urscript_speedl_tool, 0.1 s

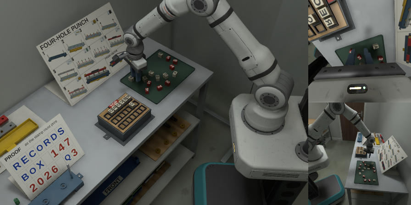R -72 1094 1109, 0 100 0, -59 0 81, 26. Base. Camera 1948, 1 75 66, 100 -1 0

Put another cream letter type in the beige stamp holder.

speedl(in_tool([-0.143, 0.079, 0.111, -0.04, -0.03, 0.15]), a=5)
rq_move(195)
set_base([0.000, 0.000, 0.00])
